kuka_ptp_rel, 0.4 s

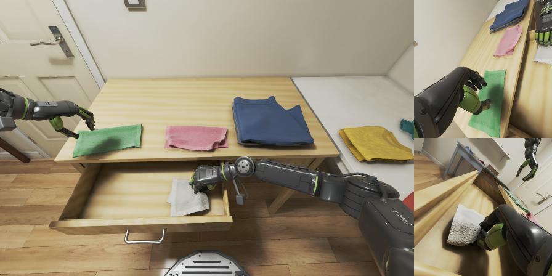R joints 49 32 -85 92 104 -30 -61, 380 40 721, 0 35 -94, 0 94 35, 4, tips 16 30 124, 22 49 125, 3 49 127, -13 47 122, -28 49 109. L joints -41 113 18 85 -25 42 111, 492 415 933, 7 -10 -99, -71 69 -12, 34, tips 15 -22 124, 22 -71 126, 4 -71 125, -12 -72 122, -28 -74 109. Torso joints 380. Base. Head 0 49. Camera 100 2 1346, 66 0 -75, 0 -100 0

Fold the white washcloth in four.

R: PTP_REL {A1 -0.19, A2 0.29, A3 0.27, A4 -0.02, A5 0.35, A6 -0.25, A7 -0.54}
R: GRIP(0.0)
L: GRIP(34.1)
